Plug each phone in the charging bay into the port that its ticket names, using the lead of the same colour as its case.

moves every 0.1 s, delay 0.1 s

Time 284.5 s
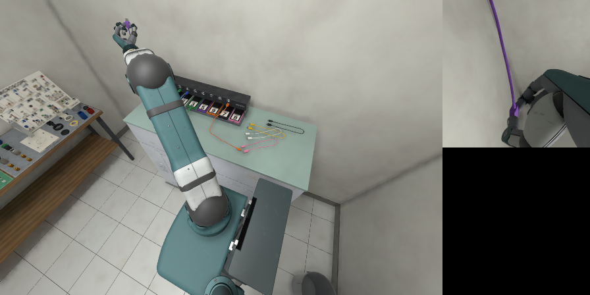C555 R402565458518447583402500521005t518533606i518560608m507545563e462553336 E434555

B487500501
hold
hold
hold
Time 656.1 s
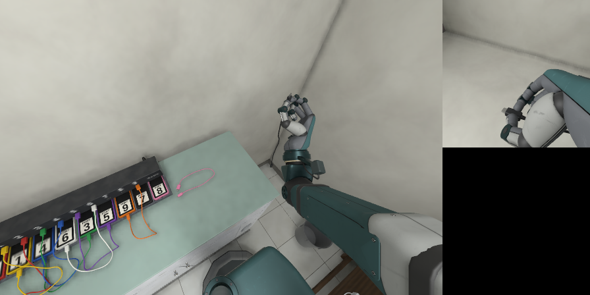C555 R541567336444447564575500566002t520535607i518557607m506545563e546530227 E560555

B464500500
B459500500
B455500500
B450500500
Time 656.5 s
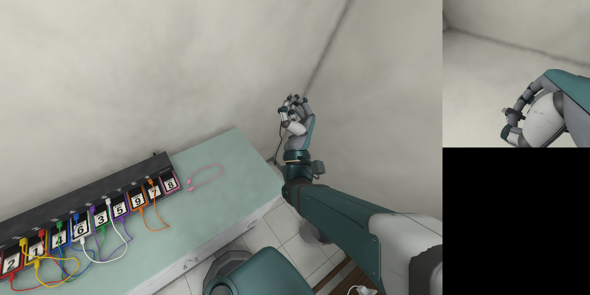C555 R541567336444447564575500566002t520535607i518557607m506545563e545530226 E560555

B446500500
B442500500
B439500500
B435500500
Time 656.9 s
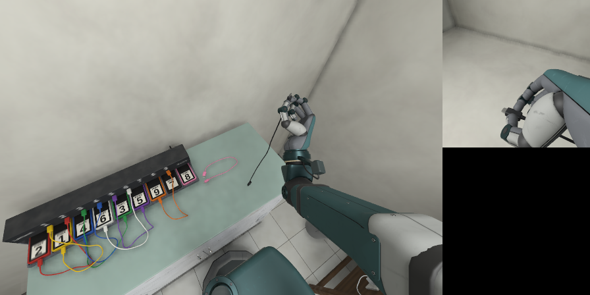C555 R541567336444447564575500566002t520535607i518557607m506545563e545530226 E560555

B432500500
B431500500
B429500500
B427500500
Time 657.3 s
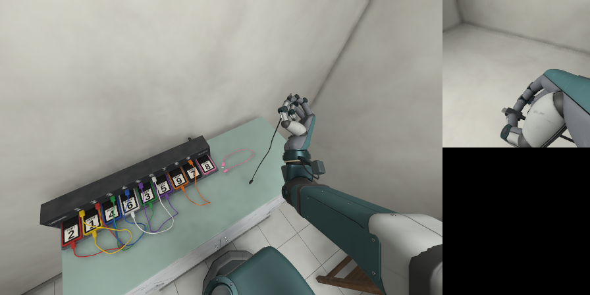C555 R541567336444447564575500566002t520535607i518557607m506545563e544530226 E560555

B425500500
B424500500
B423500499
B424500499
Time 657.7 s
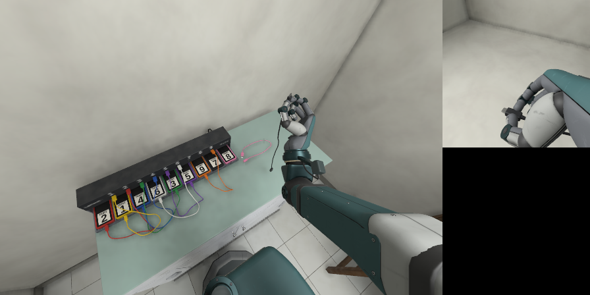C555 R541567336444447564575500566002t520535607i518557607m506545563e544530225 E560555

B425500500
B426500500
B426500500
B428500500
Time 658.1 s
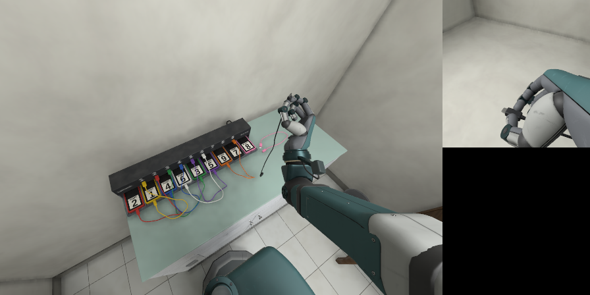C555 R541567336444447564575500566002t520535607i518557607m506545563e544530225 E560555

B430500500
B433500500
B436500500
B439500500
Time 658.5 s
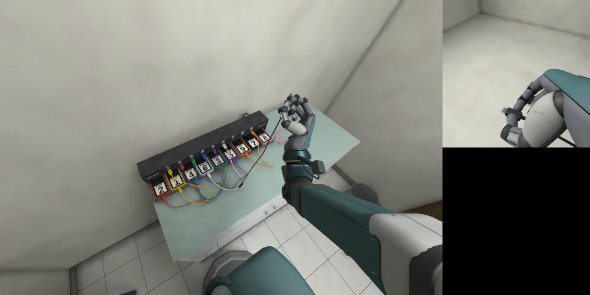C555 R541567336444447564575500566002t520535607i518557607m506545563e545530226 E560555

B442500499
B446500499
B450500500
B455500500
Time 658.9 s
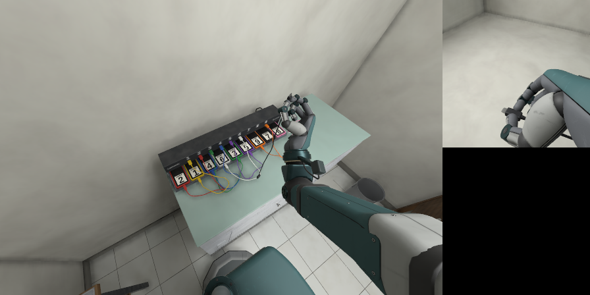C555 R541567336444447564575500566002t520535607i518557607m506545563e546530226 E560555

B460500500
B465500500
B469500500
B474500500
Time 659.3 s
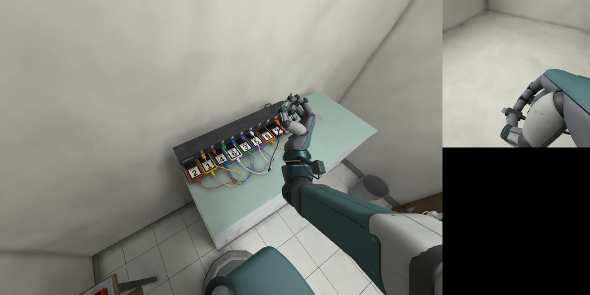C555 R541567336444447564575500566002t520535607i518557607m506545563e546530227 E560555

B480500500
B486500500
B492500500
hold
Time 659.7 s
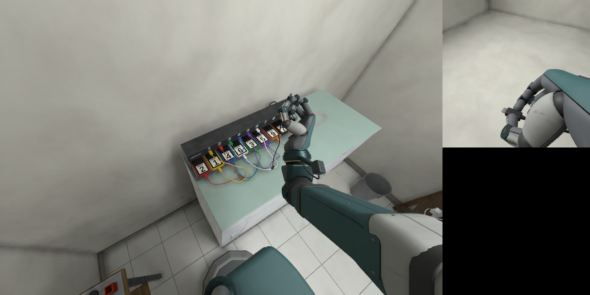C555 R541567336444447564575500566002t520535607i518557607m506545563e548530227 E560555

hold
hold
R520500498500504500500
R535500496500508500500
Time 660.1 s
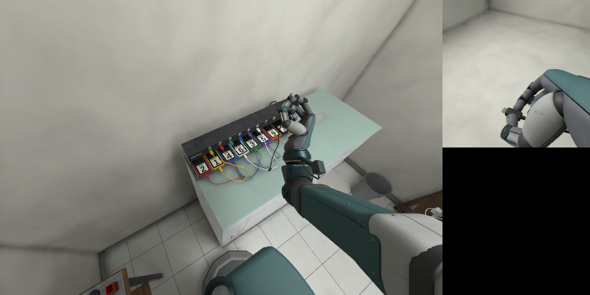C555 R542567336444447564575500566002t520535607i518557607m506545563e548530227 E560555

R529501496500507500500
R514502499
R504502500
R502502500
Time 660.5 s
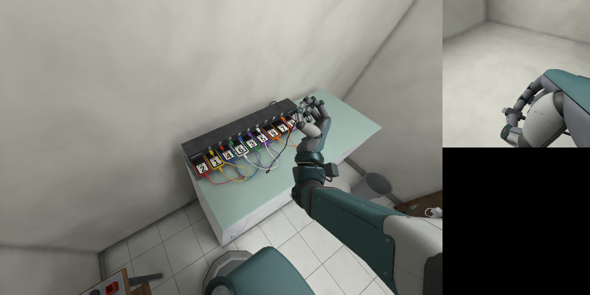C555 R552567336449447568580500560002t520535607i518557607m506545563e549530227 E560555

R503503500
R503503500
R502503500500501500500
R502503500
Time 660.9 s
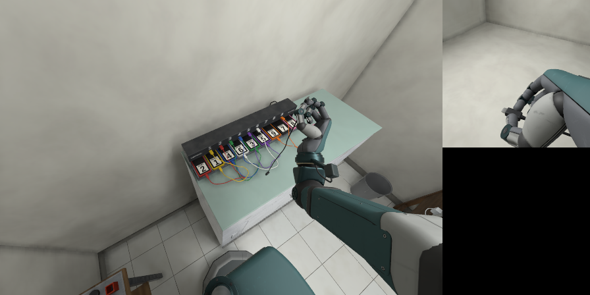C555 R553568336450447568581500559002t520535607i518557607m506545563e549530229 E560555

R502503500
R502504500
R502504500
R502504500
